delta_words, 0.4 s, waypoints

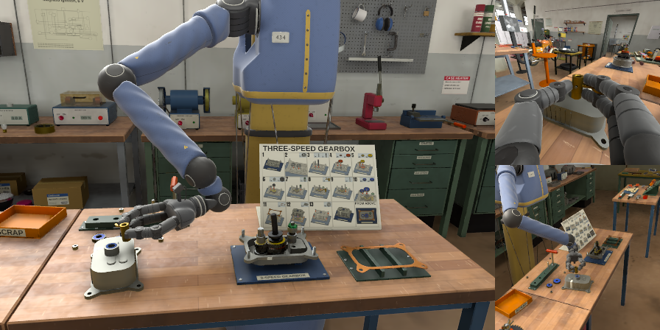R -284 448 837, -80 8 -60, -60 0 80, 15, tips 0 -20 176, 15 19 178, -15 18 177. Base. Camera 552, 1 31 95, 100 -2 0

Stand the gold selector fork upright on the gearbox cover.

R left 1 down 5 away 2 tipnear 1 ccw 2 tipleft 1 close 15t500514495i500486495m500489496 B500500500
